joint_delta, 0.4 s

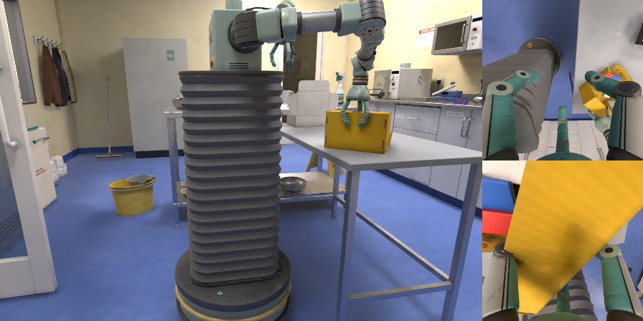R joints 96 20 -118 89 -104 81 -4, 507 -104 919, -7 -5 -100, -69 -71 9, 46, tips 0 -37 147, 23 16 147, -23 16 147. L joints 128 53 -96 137 -93 110 77, 299 222 1174, 0 0 -100, 87 50 0, 79, tips 0 48 146, 41 -24 146, -41 -23 147. Torso joints 421. Base. Camera -156 -1213 1071, 16 96 -25, 99 -17 -1

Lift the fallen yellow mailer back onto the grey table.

R494464509519489500546497t500502500i499497499m500497500 L500499500499500500500501t500499500i500500500m500500500 B516484486
